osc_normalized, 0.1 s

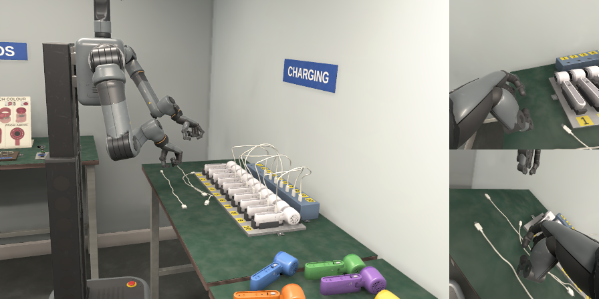R 326 70 60, 0 0 -100, 90 43 0, 7, tips 17 30 108, 25 62 109, 6 44 75, -13 41 66. L 456 266 138, 13 -40 -91, -94 -34 2, 15, tips 17 -24 108, 26 -68 109, 6 -44 75, -13 -41 66. Base. Camera 145 -1721 627, 22 94 -25, 97 -22 5

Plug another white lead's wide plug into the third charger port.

[-0.007, -0.001, -0.005, -0.001, -0.009, -0.004, 0.87, 0.000, 0.000, 0.000, 0.000, 0.000, 0.000, 0.000, 0.000, 0.000, 0.000, 0.000, 0.000, 0.000, 0.000, 0.000, 0.000, 0.000, 0.000, 0.68, 0.000, 0.000, 0.000, 0.000, 0.000, 0.000, 0.000, 0.000, 0.000, 0.000, 0.000, 0.000, 0.000, 0.000, 0.000]
